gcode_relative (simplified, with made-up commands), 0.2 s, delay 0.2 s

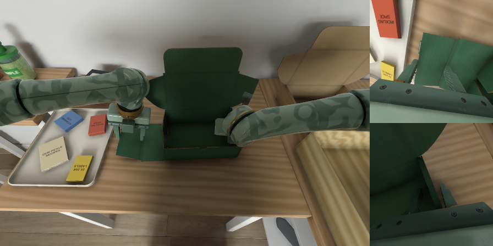R 511 -154 29, 56 -12 -82, -14 -99 5, 42. L 477 180 40, -2 24 -97, 6 -97 -24, 64. Base. Head 0 52. Camera 171 2 491, 62 0 -78, 0 -100 0

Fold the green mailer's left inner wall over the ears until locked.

T2 G91 G1 X-0.3 Y-2.0 Z2.1 A1.6 B0.1 C-0.1 S59.8
